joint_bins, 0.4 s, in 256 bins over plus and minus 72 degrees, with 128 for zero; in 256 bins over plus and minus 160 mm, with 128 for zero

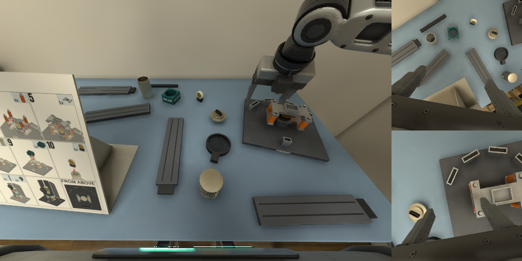R joints 111 51 -101 116 85 -86 78, 454 -214 123, 32 -9 -94, -25 -97 1, 84. L joints 135 38 -98 75 121 -102 -3, 464 197 361, 19 -18 -97, -71 -70 -1, 110. Torso joints 295. Base. Head 0 50. Camera 117 0 364, 64 0 -77, 0 -100 0

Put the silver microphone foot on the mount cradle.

114 98 131 98 143 128 124 196 128 128 128 128 128 128 128 255 128 128 128 128 128 128
